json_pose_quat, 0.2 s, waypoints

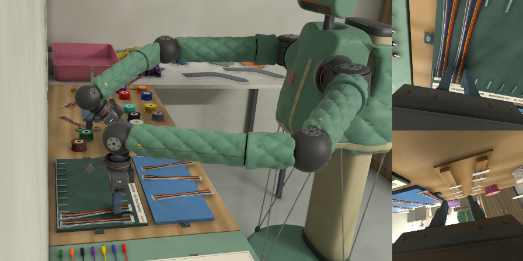R 802 25 846, -77 3 -64, -4 -100 0, 46. L 913 479 813, 0 0 -100, 0 -100 0, 26. Base. Camera 1077 1688 1545, -28 -89 -37, -96 26 9
{"right": {"position": [0.802, 0.025, 0.846], "rotation": [0.006, -0.905, 0.018, 0.425], "gripper": 0.046}, "left": {"position": [0.913, 0.479, 0.813], "rotation": [0.000, -1.000, -0.001, 0.000], "gripper": 0.026}, "base": [0.000, 0.000, 0.000]}

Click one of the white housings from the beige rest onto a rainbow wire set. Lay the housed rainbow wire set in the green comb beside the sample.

{"left": {"position": [0.912, 0.481, 0.814], "gripper": 0.016}}
